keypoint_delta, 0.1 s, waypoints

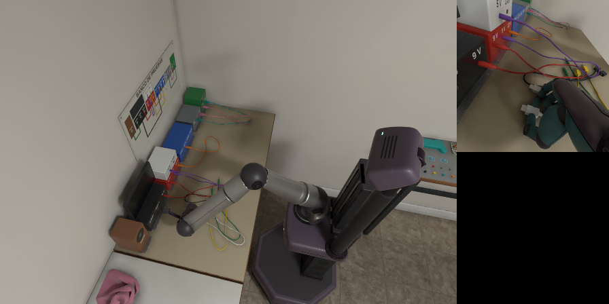R -208 1220 597, -34 93 16, 40 -2 92, 5, tips 18 32 106, 18 60 108, 6 44 64, -10 41 57, -22 42 51. Base. Camera 1220, 0 78 63, 100 0 0

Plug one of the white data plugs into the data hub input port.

R513442500498499485488501478t500507497i502492495m500500499r500501499l500500500 B500500500
